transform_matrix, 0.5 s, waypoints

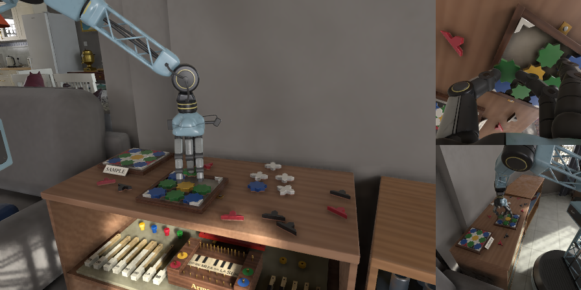R 621 -354 66, 1 0 -100, -100 -7 -1, 27, tips 0 -26 176, 30 97 176, 0 24 178, -30 98 175. Base. Camera -278 -477 422, 95 4 -31, 3 -100 -4
matrix: 0.066 -0.998 0.007 0.621 -0.998 -0.066 0.000 -0.354 0.000 -0.007 -1.000 0.066; gripper: 0.027; thumb: 0.000 -0.026 0.176; index: 0.030 0.097 0.176; middle: 0.000 0.024 0.178; ring: -0.030 0.098 0.175
base: 0.000 0.000 0.000

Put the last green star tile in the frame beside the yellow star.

matrix: 0.048 -0.999 0.007 0.612 -0.999 -0.048 0.000 -0.358 0.000 -0.007 -1.000 0.062; gripper: 0.012; thumb: 0.000 -0.017 0.173; index: 0.030 0.094 0.176; middle: 0.000 0.008 0.173; ring: -0.030 0.094 0.176
